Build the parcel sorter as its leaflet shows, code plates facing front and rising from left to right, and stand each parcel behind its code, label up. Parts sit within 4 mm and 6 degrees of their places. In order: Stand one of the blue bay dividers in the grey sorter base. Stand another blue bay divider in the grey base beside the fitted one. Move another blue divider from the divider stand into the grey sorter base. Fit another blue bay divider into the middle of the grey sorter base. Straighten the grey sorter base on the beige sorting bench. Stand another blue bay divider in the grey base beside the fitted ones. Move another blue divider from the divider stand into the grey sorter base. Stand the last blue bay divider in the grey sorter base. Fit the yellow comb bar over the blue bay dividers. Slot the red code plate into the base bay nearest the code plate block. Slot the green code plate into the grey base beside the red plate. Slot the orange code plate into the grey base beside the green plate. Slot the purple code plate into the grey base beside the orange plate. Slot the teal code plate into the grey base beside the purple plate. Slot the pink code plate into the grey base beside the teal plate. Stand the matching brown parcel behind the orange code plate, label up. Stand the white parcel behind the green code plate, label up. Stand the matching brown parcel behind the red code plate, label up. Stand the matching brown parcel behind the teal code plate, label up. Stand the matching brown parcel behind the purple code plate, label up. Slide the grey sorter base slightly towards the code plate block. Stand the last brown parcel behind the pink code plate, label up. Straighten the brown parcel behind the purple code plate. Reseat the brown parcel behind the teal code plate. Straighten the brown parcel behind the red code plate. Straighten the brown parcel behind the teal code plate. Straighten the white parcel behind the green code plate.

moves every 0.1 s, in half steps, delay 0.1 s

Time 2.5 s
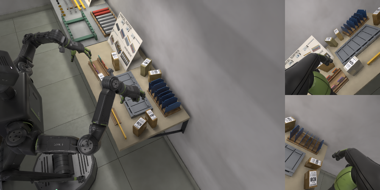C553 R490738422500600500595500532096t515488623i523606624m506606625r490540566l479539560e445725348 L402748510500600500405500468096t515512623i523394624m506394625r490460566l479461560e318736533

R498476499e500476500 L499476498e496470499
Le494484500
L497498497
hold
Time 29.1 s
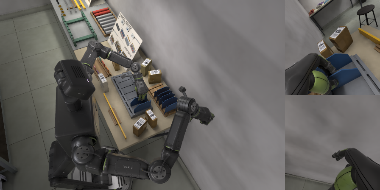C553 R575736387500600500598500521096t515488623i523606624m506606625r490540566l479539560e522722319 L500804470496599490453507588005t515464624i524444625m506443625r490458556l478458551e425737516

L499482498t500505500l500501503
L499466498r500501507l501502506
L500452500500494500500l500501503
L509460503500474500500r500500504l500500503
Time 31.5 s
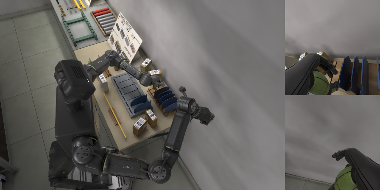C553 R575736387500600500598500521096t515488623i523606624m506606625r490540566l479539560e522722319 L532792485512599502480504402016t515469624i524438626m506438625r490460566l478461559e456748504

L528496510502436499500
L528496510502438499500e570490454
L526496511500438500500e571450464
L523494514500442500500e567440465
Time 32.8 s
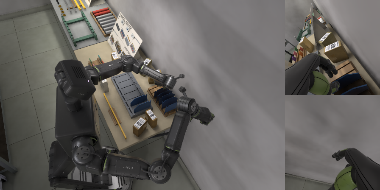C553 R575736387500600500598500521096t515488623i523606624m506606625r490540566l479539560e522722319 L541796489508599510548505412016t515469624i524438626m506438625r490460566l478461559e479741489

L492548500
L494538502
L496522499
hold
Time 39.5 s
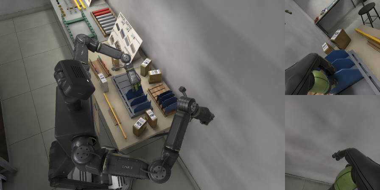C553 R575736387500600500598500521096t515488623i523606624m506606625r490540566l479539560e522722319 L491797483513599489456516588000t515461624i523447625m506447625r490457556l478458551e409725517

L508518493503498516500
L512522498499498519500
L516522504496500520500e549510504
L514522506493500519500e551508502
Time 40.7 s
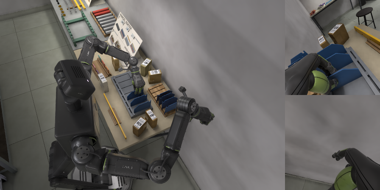C553 R575736387500600500598500521096t515488623i523606624m506606625r490540566l479539560e522722319 L494804483494599487452509587000t515461624i524447626m506446625r490457556l478458551e421728518

L497490497t500505499i500495499m500495499
L499482496t500507500i500492500m500493500r500502503l500501501
L499466498t500505500r500503504l500502505
L501452498500494500500r500502507l500501504
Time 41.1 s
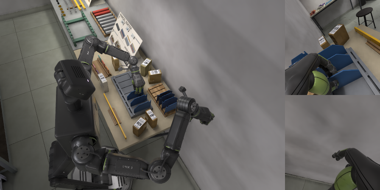C553 R575736387500600500598500521096t515488623i523606624m506606625r490540566l479539560e522722319 L494800483494599487452509587014t515468624i524439625m506439625r490459559l478460553e420727518

L512456498500474500500l500501503
L522468497501454502500r500500504l500500502
L530478495500442500500
L532484497500438500500r500500502l501500502
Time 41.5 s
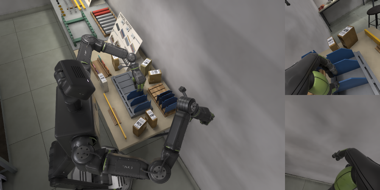C553 R575736387500600500598500521096t515488623i523606624m506606625r490540566l479539560e522722319 L499793483498599485428508569016t515469624i524438626m506438625r490460564l478460557e414725518

L530486495500438500500
L530488495500440500500l500500502
L529490493500442500500l500500502
L527490494500444500500
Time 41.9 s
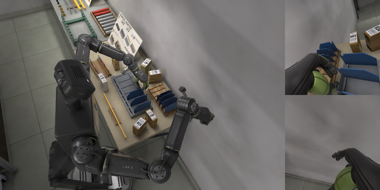C553 R575736387500600500598500521096t515488623i523606624m506606625r490540566l479539560e522722319 L506792483503599486405507530016t515469624i524438626m506438625r490460566l478460559e412725517

L527492494500446500500
L528496496500446500500
L530496495500444500500
L534496494500440500500e555504502
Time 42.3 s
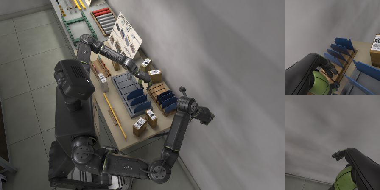C553 R575736387500600500598500521096t515488623i523606624m506606625r490540566l479539560e522722319 L513791482508599488401507489016t515469624i524438626m506438625r490460566l478460560e418726518

L534496496500436500500e565506499
L537496497499434498500
L536498495500434500500
L536496495500436500500
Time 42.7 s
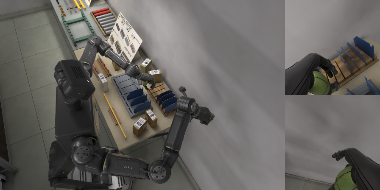C553 R575736387500600499598500521096t515488623i523606624m506606625r490540566l479539560e522722319 L521791482513599492418506444016t515469624i524438626m506438625r490460566l478460560e434729516

L534498496501436502500
L534498496501436502500
L534498494501436502500e595512461
L534498494500436500500e592510453
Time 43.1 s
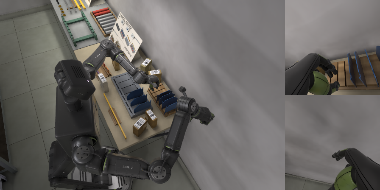C553 R575736387500600499598500521096t515488623i523606624m506606625r490540566l479539560e522722319 L528791482514599497448505415016t515469624i524438626m506438625r490460566l478460560e454732510

L534498496502436499500e585514449
L534500496501436502500e579516445
L534498496501436502500e576516440
L534498496500436500500e569514438
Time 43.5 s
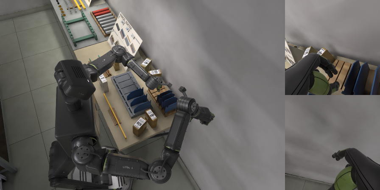C553 R575736387500600500598500521096t515488623i523606624m506606625r490540566l479539560e522722319 L536791481512599504495505400016t515469624i524438626m506438625r490460566l478460560e471736498

L534498496500438500500e565500437
L530498497502444499500e562492435
L527500498502452499500
L515514500500470500500
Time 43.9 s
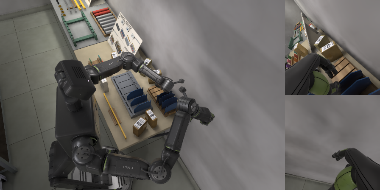C553 R575736387500600500598500521096t515488623i523606624m506606625r490540566l479539560e522722319 L543791480509599509539505408016t515469624i524438626m506438625r490460566l478460560e483736485

L504522501500488500500
L500514500
hold
hold
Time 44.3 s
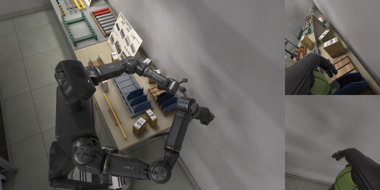C553 R575736387500600500598500521096t515488623i523606624m506606625r490540566l479539560e522722319 L545795480507599510548505412016t515469624i524438626m506438625r490460566l478460560e485738482

hold
L497520503
L495540506
L495546504
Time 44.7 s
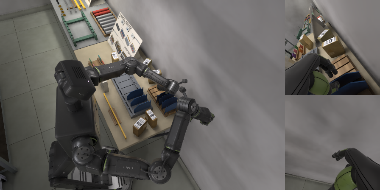C553 R575736387500600500598500521096t515488623i523606624m506606625r490540566l479539560e522722319 L545801481507599510548505412016t515469624i524438626m506438625r490460566l478460560e484740482

L494540502
L496522499
L498504499
hold
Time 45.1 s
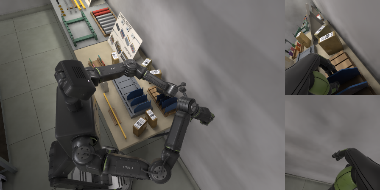C553 R575736387500600500598500521096t515488623i523606624m506606625r490540566l479539560e522722319 L544805481508599510548505412016t515469624i524438626m506438625r490460566l478460560e484743481

hold
hold
hold
L496498501
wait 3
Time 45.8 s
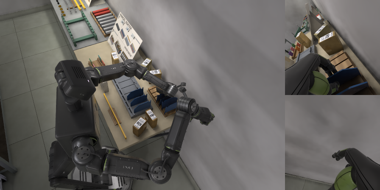C553 R575736387500600500598500521096t515488623i523606624m506606625r490540566l479539560e522722319 L544805482508599510548505412016t515469624i524438626m506438625r490460566l478460560e484743481

Lt500496500i500506500m500505500
hold
Li500506499m500505500
Lt500497500i500506499m500505500
Lt500497500i500505500m500505500
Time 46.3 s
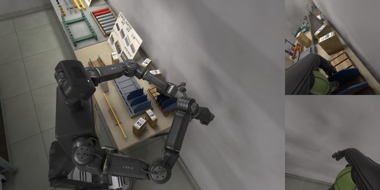C553 R575736387500600500598500521096t515488623i523606624m506606625r490540566l479539560e522722319 L544805482508599510548505412005t515465624i524445625m506444625r490460566l478460560e484743481

Lt500497500i500504500m500505500
Lt500496500i500503500m500504500
Lt500498499i500501499m500501499
Lt501493498i499503499m500502498r500500498l500500498
Lt501491496i499504498m500503497r500500497l501500497
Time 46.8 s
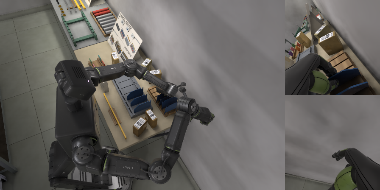C553 R575736387500600500598500521096t515488623i523606624m506606625r490540566l479539560e522722319 L544805482508599510548505412000t515463624i524448625m506448625r490460565l478460559e484743481

L498484499t501492497
L499462496t501492497i499505498m499504498r500500497l501499498
L494444502501510502500m499504499r500500497l500500498e498468515
L488436508501528502500l500500498e480458539
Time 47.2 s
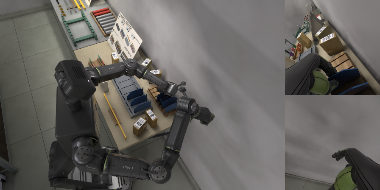C553 R575736387500600500598500521096t515488623i523606624m506606625r490540566l479539560e522722319 L544800481507599510547505412000t515462624i524448625m506448624r490460562l479460556e484739483

L480436516501544502500r500500497l500500498
L473438521501558504500
L471440523503564503500t501492498r500499497l500499498
L471442523503564503500
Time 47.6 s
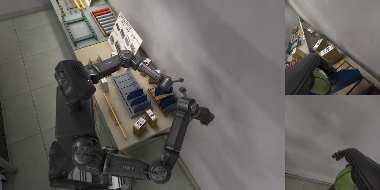C553 R575736387500600500598500521096t515488623i523606624m506606625r490540566l479539560e522722319 L540787485509599508511507401000t515462624i524448625m506448625r491460559l479460554e473730498

L471440523501564504500
L471440521501566504500r499499499l500499498e419460556
L469446522501566504500
L463456524501564504500
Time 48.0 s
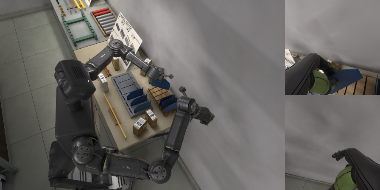C553 R575736387500600500598500521096t515488623i523606624m506606625r490540566l479539560e522722319 L534774490510599504462508408000t515462624i524448625m506448625r490459557l478459552e454722510

L458466527502564501500r500499499
L453476531504566501500
L447488531504566501500
L441494526502564501500
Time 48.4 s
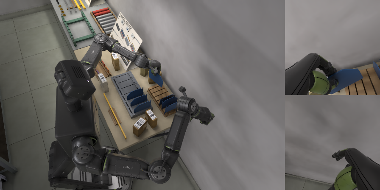C553 R575736387500600500598500521096t515488623i523606624m506606625r490540566l479539560e522722319 L524768497511599502422510438000t515462624i524448625m506448625r490458556l478458551e429722517

L439496520504566501500
L437498513504566501500
L435500505504566499500
L435502499504566499500
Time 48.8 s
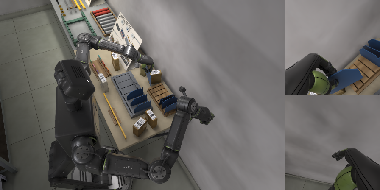C553 R575736387500600500598500521096t515488623i523606624m506606625r490540566l479539560e522722319 L511768501511599499402511482000t515462624i524448625m506448625r490458556l478458551e406723516

L438510496504566499500
L444520494504566499500
L450532492503566497500
Re502500501 L453540489501566498500e489510497
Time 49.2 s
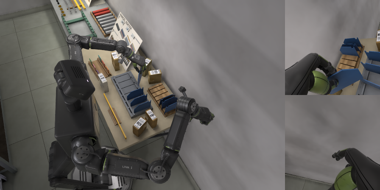C553 R575736387500600500598500521096t515488623i523606624m506606625r490540566l479539560e522722319 L498771500512599497406513532000t515462624i524448625m506448625r490458556l478458551e395723514

L453546489501568498500
L455546490503568495500
L457546490503564495500
L461544489501560498500
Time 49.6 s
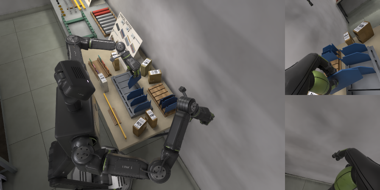C553 R575736387500600500598500521096t515488623i523606624m506606625r490540566l479539560e522722319 L487783498513599492438515577000t515462624i524448625m506448625r490458556l478458551e397725514

L470542492502546499500
L484542494502524499500
L493532496
L497514497
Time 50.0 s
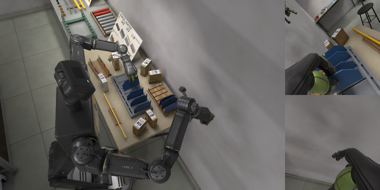C553 R575736387500600500598500521096t515488623i523606624m506606625r490540566l479539560e522722319 L484793497512599490456515589000t515462624i524448625m506448625r490458556l478458551e401725515

hold
hold
hold
hold
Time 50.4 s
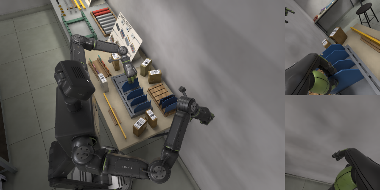C553 R575736387500600500598500521096t515488623i523606624m506606625r490540566l479539560e522722319 L484793497512599490456514588000t515462624i524448625m506448625r490458556l478458551e401725515

hold
L501496496
hold
hold
